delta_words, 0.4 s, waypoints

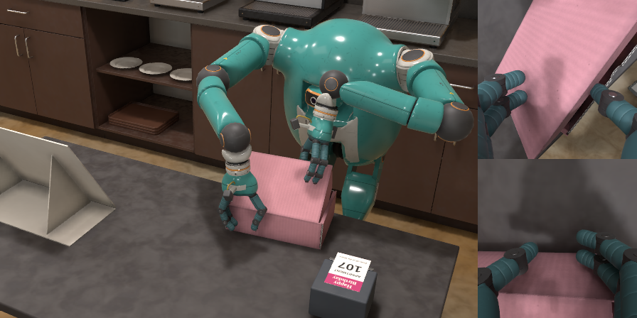R 22 862 1236, 9 99 -9, -94 12 32, 39, tips 0 -29 146, 12 27 147, -12 27 147. L 186 763 1328, -25 93 -27, -19 23 96, 67, tips 0 43 146, 12 -41 146, -12 -40 146. Base. Camera 910, 1 48 88, 100 -1 0

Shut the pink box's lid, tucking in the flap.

R right 2 tipaway 0 open 1t500500500i500500500m500500500 L right 5 down 31 away 14 tipnear 7 tipleft 2 close 1t500498499i500499500m500499500 B500500500
